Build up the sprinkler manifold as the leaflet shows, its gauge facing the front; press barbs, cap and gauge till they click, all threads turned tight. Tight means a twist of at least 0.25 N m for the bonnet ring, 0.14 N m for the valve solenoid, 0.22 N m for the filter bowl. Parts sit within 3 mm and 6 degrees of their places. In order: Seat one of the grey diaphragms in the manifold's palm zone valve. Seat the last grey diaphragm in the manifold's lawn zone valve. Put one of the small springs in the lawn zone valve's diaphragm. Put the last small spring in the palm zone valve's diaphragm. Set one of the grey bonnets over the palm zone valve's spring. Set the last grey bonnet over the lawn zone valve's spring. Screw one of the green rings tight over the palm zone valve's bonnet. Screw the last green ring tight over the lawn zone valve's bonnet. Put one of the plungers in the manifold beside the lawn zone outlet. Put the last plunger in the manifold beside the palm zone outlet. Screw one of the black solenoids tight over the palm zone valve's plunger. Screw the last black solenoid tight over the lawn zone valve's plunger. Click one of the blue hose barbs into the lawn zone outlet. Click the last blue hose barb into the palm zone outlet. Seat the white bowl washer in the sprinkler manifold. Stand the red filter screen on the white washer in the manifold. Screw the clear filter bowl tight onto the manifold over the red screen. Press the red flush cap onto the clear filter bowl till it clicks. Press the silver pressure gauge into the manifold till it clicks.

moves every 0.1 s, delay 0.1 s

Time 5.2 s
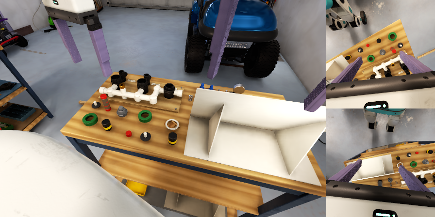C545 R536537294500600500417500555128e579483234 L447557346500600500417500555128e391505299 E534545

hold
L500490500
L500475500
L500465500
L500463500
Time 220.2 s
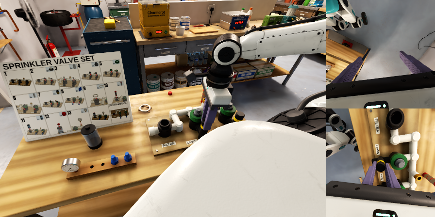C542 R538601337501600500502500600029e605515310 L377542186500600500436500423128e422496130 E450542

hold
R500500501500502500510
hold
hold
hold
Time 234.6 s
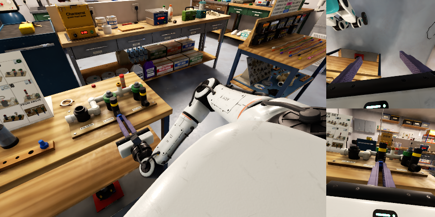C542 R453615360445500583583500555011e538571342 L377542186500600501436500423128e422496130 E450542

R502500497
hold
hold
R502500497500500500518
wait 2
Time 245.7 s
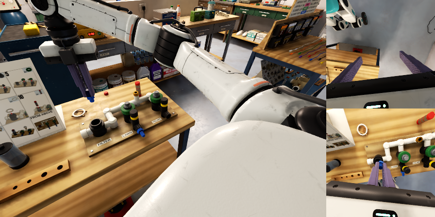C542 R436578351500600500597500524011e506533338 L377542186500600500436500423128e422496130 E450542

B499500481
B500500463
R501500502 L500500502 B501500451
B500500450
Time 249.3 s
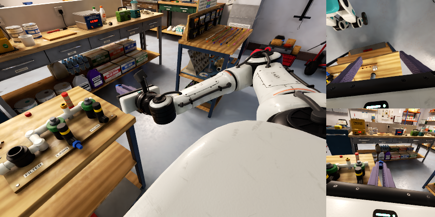C542 R457582362432518571573506569011e570550342 L377542186500600500436501423128e422496130 E450542

R495507452513484508500
R495514464509487506500
R495520478506491504500
R493530492504496502500
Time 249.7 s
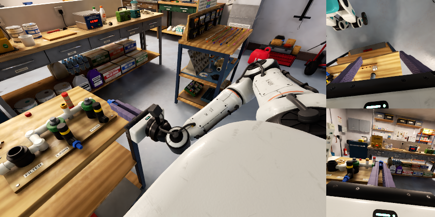C542 R456587346419502558558502581011e571555341 L377542186500600500436500423128e422496130 E450542

R490539501
R489544506
R489544508500500499500
R491538507e481516499
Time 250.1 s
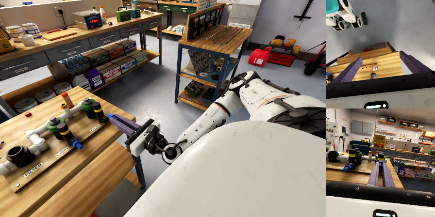C542 R452604347418499557557500582011e564564341 L377542186500600500436500423128e422496130 E450542

R493529505
R496516503
R499506501
hold
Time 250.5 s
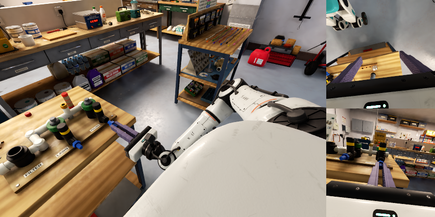C542 R449615348418500557557500582011e557570340 L377542186500600500436500423128e422496130 E450542

hold
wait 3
R499500501
hold
hold
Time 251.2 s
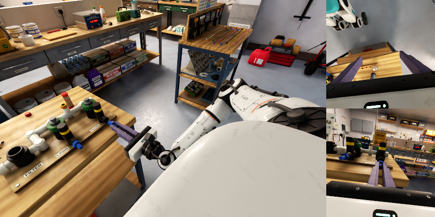C542 R449615349418500557557500582011e557570340 L377542186500600500436500423128e422496130 E450542

hold
R495499504
R489498507500499501500
R487499509
R488500508
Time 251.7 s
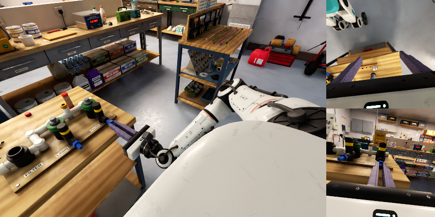C542 R446615351417499556556500583011e555571340 L377542186500600500436500423128e422496130 E450542

R493499505
R498499502500500500500
hold
hold
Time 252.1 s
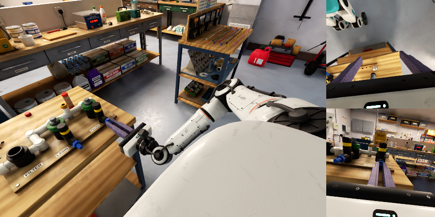C542 R443615353417500556556500583011e554570340 L377542186500600500436500423128e422496130 E450542

R497500502
R494500504
R493499505
R490499507
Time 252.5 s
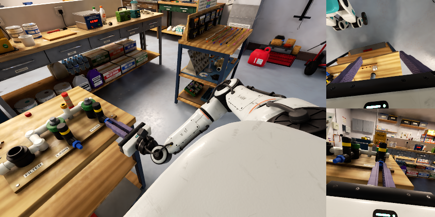C542 R442615353417500556556500583011e554571341 L377542186500600500436500423128e422496130 E450542

R488499509
R486499510
R485499510 L498501501
hold
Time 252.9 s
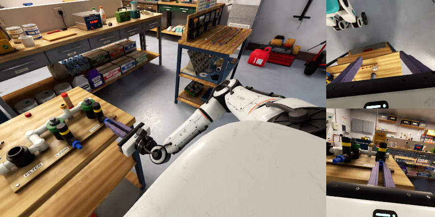C542 R441615354417500556556500583011e552571341 L377542186500600501436500423128e421496130 E450542

hold
R492499505
R498499501
R502499499e501497501
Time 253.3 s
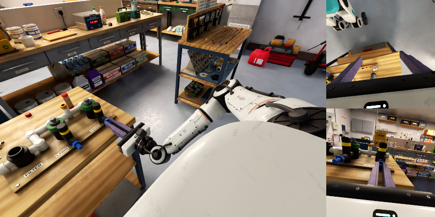C542 R442615353417500556556500583011e553571341 L377542186500600500436500423128e422496130 E450542

R503499497
hold
hold
R503499497500500500540
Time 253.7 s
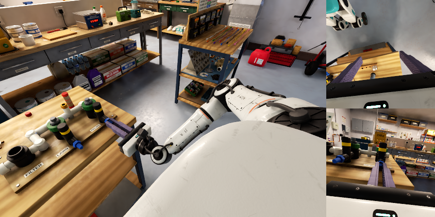C542 R443615353417500556556500583011e554570340 L377542186500600500436500423128e422496130 E450542

R503499497500500500540
R503499497500500500540
R504499497500500500540
R503500499500500500540 L500500500
R500501500500500500530
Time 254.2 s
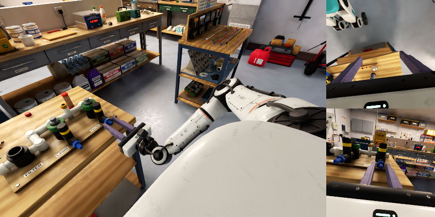C542 R443615353417500556556500583051e554570341 L377542186500600500436500423128e422496130 E450542

hold
hold
hold
hold
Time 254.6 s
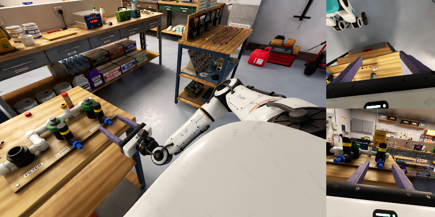C542 R443615352418500557557500582075e554570341 L377542186500600500436500423128e422496130 E450542

R502500499
R509497493
R517493488
R518483489
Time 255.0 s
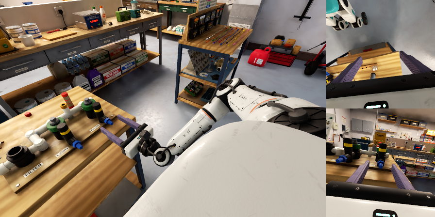C542 R446614350417500556556500583075e555570340 L377542186500600500436500423128e422496130 E450542

R514473493
R509472500499501500500
R508479508497504500500
R508488524494509500500
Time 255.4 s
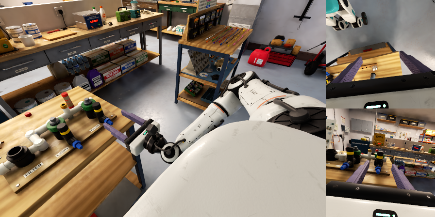C542 R453603349419502559559502581075e564563341 L377542186500600500436500423128e422496130 E450542

R510496540491513500500e502489503
R513502550488517501500e499491503
R516505553487519501500e498493503
R520505553486521502500
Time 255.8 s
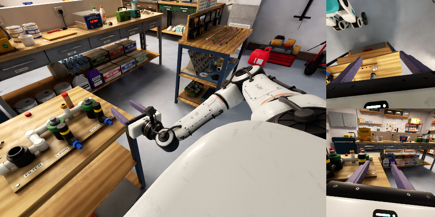C542 R457602367433511573574513566075e565560342 L377542186500600500436500423128e422496130 E450542

R524505553485523504500
R527505551484525505500
R531504548483528507500
R536503545480531509500
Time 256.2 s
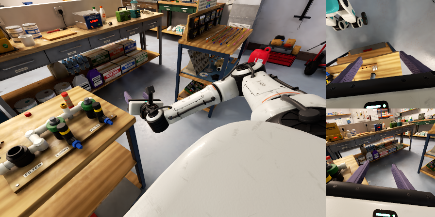C542 R468604390461527588590530531075e563558343 L377542186500600500436500423128e422496130 E450542

R541503540478535511500e491493504
R542502528476538515500e487491505
R539502514473540517500
R531499497471540519500
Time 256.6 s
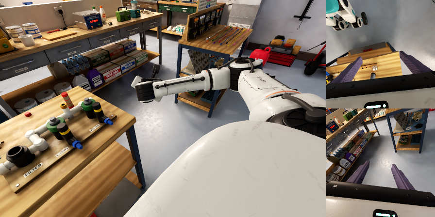C542 R485605405501555584581548467075e559555344 L377542186500600500436500423128e422496130 E450542

R520496482471539520500
R506490468469537520500
R494483458468535521500
R485477455470529519500
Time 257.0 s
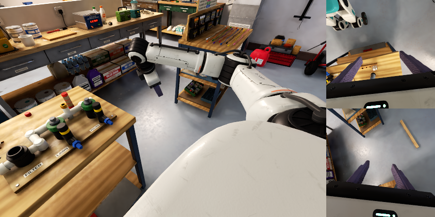C542 R492602396517589542530536412075e553552346 L377542186500600500436500423128e422496130 E450542

R481475458473522517500e488489503
R482477467479515513500e495486502
R486481476486510509500e497487502
R492490487492505505500
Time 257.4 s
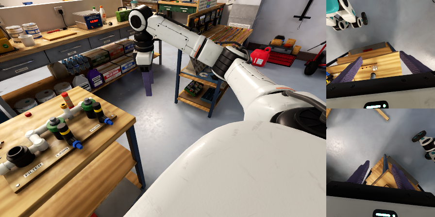C542 R484590378501600502494502400075e548547347 L377542186500600500436500423128e422496130 E450542

hold
hold
hold
R500500500
B502500503
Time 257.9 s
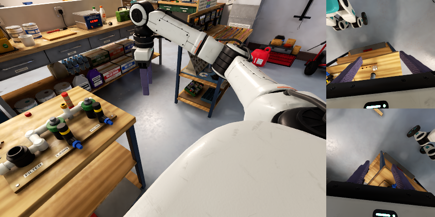C542 R483590377499600499493499400075e548547347 L377542186500600500436500423128e422496130 E450542

B506500512
B512500524
L499501500 B518501536
R498501500 L499501499 B524501547
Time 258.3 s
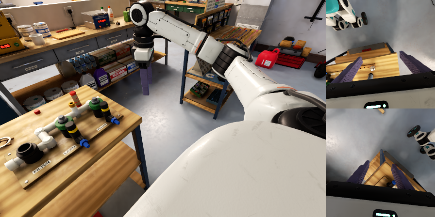C542 R483589377499600499493499400075e548547347 L377542186500600500436500423128e422496130 E450542

B528501556
R498500500 B532502564
L500500500 B535502570
B537502573
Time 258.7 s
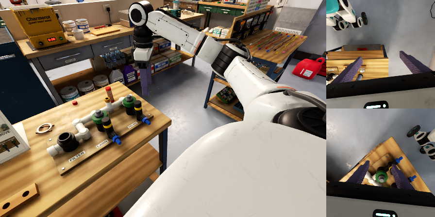C542 R483590377499600499493499400075e547547347 L377542186500600501436500423128e422497129 E450542

L500500499 B537503574
B537503574
B535503571
B532502566
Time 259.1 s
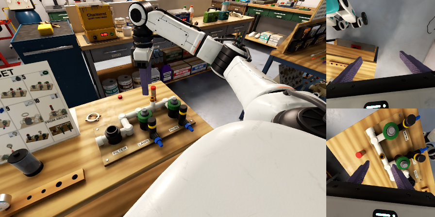C542 R483590377500600499493499400075e553547345 L377542186500600501436501423128e422497131 E450542

B529502559
L501500500 B525501550
R501500500 L500500501 B520501540
B514500528
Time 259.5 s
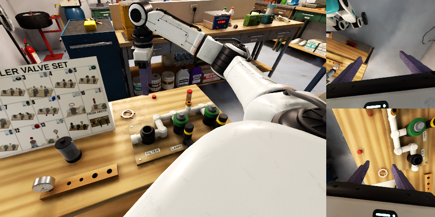C542 R483590377500600499493499400075e550546346 L377542186500600501436501423128e422497130 E450542

B508500516
R503500500 L501499501
hold
hold
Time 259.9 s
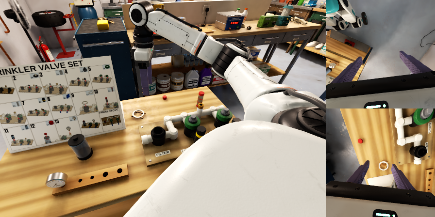C542 R484590378500600499493499400075e548547347 L377542186500600500436500423128e422496130 E450542

hold
R499500500
hold
hold
R491512496
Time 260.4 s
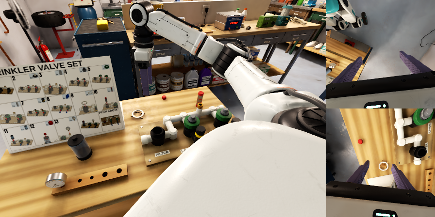C542 R484590378499600499493499400075e548547347 L377542186500600500436500423128e422496130 E450542

R480524492
R474533490
R474536490501500500500
R479533491
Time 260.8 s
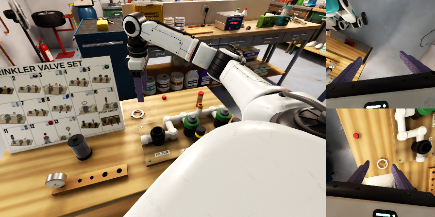C542 R476599375500600499493499400075e544550347 L377542186500600500436500423128e422496130 E450542

R487526494
R494514498
R498504500
hold
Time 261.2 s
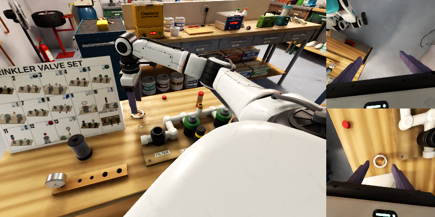C542 R470610372500600500493500400075e540555346 L377542186500600500436500423128e422496130 E450542

hold
hold
hold
R500514500
R500528500
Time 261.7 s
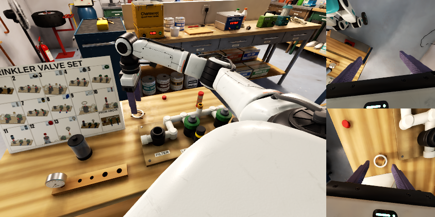C542 R470612372500600500493500400075e540556346 L377542186500600500436500423128e422496130 E450542

R500530501
R500523501
R500513500
hold
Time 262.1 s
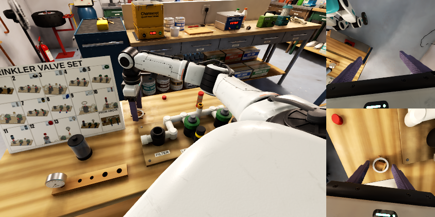C542 R470622372500600500493500400075e540559345 L377542186500600500436500423128e422496130 E450542

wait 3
R500500500500500500460
R500500500500500500460
R500500500500500500460
hold
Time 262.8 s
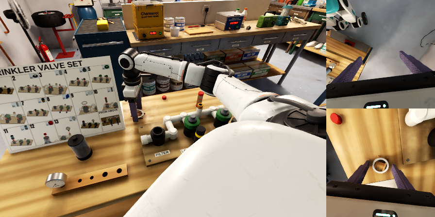C542 R470623372500600500493500400075e540560345 L377542186500600500436500423128e422496130 E450542

R500500500500500500460
R500500500500500500490
R500498500500501500490
R502487498500503500490
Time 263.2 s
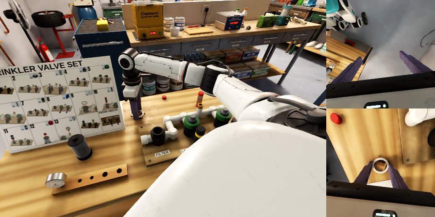C542 R470622372500600500493500400054e540560345 L377542186500600500436500423128e422496130 E450542

R505474495500505500500
R512466485500509500500e515487503
R518464475499513499500e522487502
R524469466499514499500e525488501
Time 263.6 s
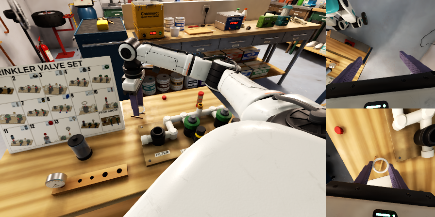C542 R475609366499600501479501402054e547555346 L377542186500600500436500423128e422496130 E450542

R526476460499514499500e528491499
R528483457499515500500
R528489456498515500500
R526496457498513499500
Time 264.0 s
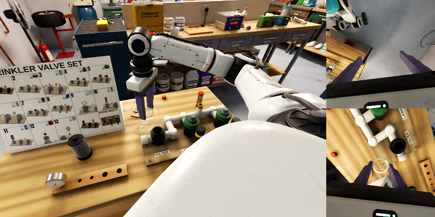C542 R485601350499600502460501408054e557552346 L377542186500600500436500423128e422496130 E450542

R523502460498512499500
R517506470498510499500
R511509480499507499500
R505507490
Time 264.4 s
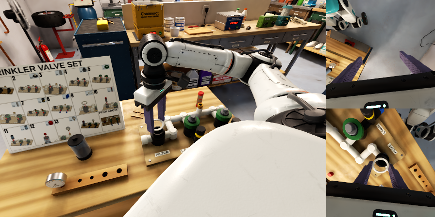C542 R494602335500600501446500416054e567550343 L377542186500600500436500423128e422496130 E450542

R502502497499501500500
hold
R500500501
R500501501
